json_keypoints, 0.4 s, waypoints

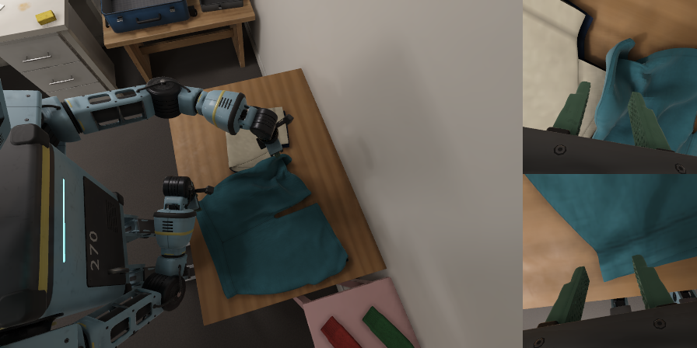R 281 101 820, 4 -1 -100, 8 -100 1, 49. L 625 193 926, 22 2 -98, 10 -100 1, 43. Base. Camera 460 -191 1763, 10 33 -94, 96 -28 0
{"right": {"points": [275.7, 102.2, 940.3, 278.0, 135.9, 820.0, 283.4, 67.0, 820.7]}, "left": {"points": [598.8, 191.0, 1043.1, 628.3, 161.5, 926.2, 622.2, 224.1, 925.8]}, "base": [0.0, 0.0, 0.000]}

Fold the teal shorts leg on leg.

{"right": {"points": [275.3, 98.9, 933.0, 278.3, 132.6, 812.8, 282.2, 63.6, 813.4]}, "left": {"points": [604.0, 189.0, 990.5, 656.4, 164.6, 882.2, 654.4, 216.2, 881.9]}}
